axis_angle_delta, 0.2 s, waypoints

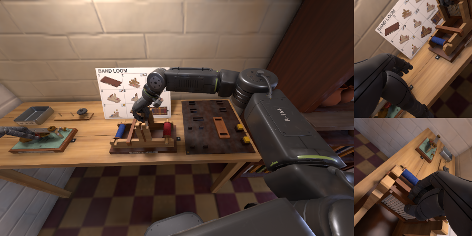R 521 34 157, -3 -6 -100, 22 97 -7, 3, tips 13 32 104, 19 49 102, 4 49 101, -8 34 56, -17 33 50. L 401 381 237, 0 0 -100, -91 42 0, 81, tips 13 10 103, 18 -89 104, 3 -90 105, -11 -90 102, -24 -88 86. Base. Head -14 46. Camera 131 -18 542, 67 -17 -72, -25 -97 0

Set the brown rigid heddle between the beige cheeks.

right position: 0.0 0.0 -0.2; rotation: -0.53 0.82 -0.21 0.1; gripper: 0.0; thumb: 0.0 0.5 -0.2; index: 0.0 -0.3 -0.1; middle: 0.0 -0.2 -0.1; ring: 0.1 0.0 0.0; little: 0.0 0.0 0.0
left position: 0.0 0.0 0.0
base: 0.0 0.0 0.0
